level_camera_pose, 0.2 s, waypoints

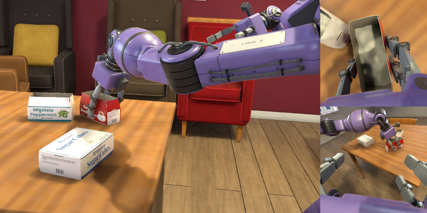R 218 142 1210, -77 33 -55, -43 36 82, 128. L -181 360 1122, -31 91 27, 66 0 75, 64. Camera 398, 1 29 96, 100 -4 0
R555535553423533445457536582128 L455590530469591527566500575064

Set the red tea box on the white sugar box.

L455583530469591527566500575054
